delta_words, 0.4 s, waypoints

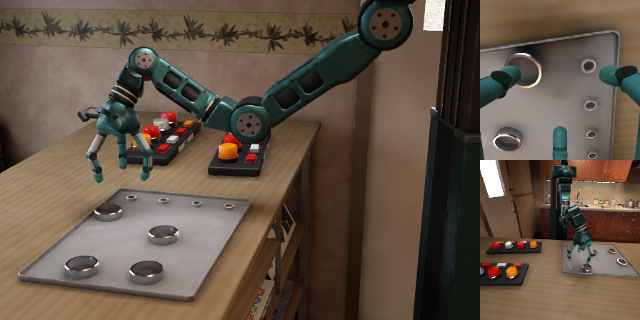R -265 473 1362, 0 100 0, 79 0 61, 94, tips 0 -55 153, 48 28 153, -48 28 153. Base. Camera 1405, 0 31 95, 100 1 0

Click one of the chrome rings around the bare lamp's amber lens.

R left 24 down 23 near 49 ccw 7 open 1t500500500i500500500m500500500 B500500500
